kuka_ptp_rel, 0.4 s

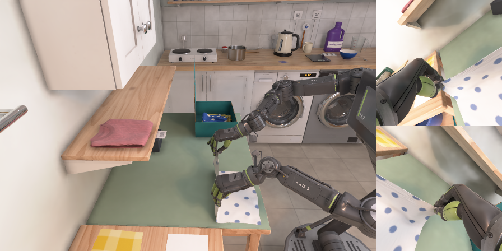R joints 75 20 -89 79 22 -61 78, 666 -58 943, 32 0 -95, 95 -1 32, 0, tips 15 43 124, 22 50 126, 5 47 126, -12 47 122, -28 87 110. L joints 56 35 -59 84 21 -55 51, 670 203 938, 32 1 -95, -95 -1 -32, 0, tips 14 -42 122, 22 -48 125, 5 -46 125, -13 -47 121, -28 -49 109. Torso joints 457. Base. Camera 727 852 1625, 6 -86 -51, -100 -5 -3

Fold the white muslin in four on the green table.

R: PTP_REL {A1 -2.64, A2 2.92, A3 -0.48, A4 8.87, A5 -7.47, A6 -4.79, A7 5.31}
L: PTP_REL {A1 -5.32, A2 3.52, A3 1.04, A4 9.06, A5 -7.11, A6 -1.31, A7 5.57}
